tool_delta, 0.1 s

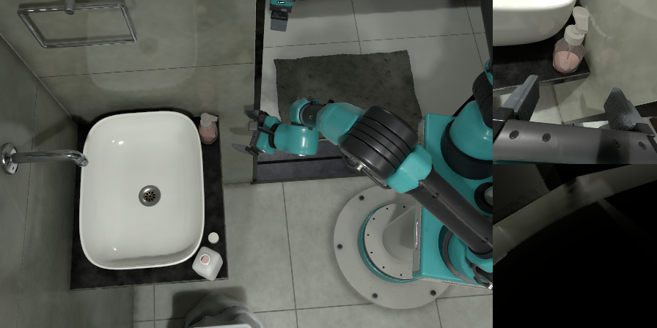R 82 981 755, 0 100 0, 15 0 99, 94. L -13 1231 529, -81 48 34, 34 -10 94, 94. Camera 2077, -1 94 33, 100 1 0

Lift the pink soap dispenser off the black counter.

R500500500 L487496501507503504500
